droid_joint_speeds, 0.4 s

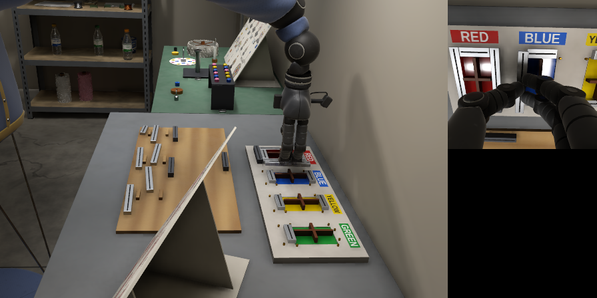R joints 115 5 -128 73 -62 34 -120, 914 23 61, -1 0 -100, 15 -99 0, 0, tips 0 -9 176, 15 8 178, -15 8 178. Torso joints 535. Base. Camera 855 -1009 561, -9 90 -43, 99 12 4

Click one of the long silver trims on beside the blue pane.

[0.00, -0.01, -0.02, -0.02, 0.02, 0.02, -0.09, 1.00, 0.000, 0.000, 0.000, 0.000, 0.000, 0.000, 0.000, 0.000, 0.000, 0.000, 0.000, 0.000, 0.000]
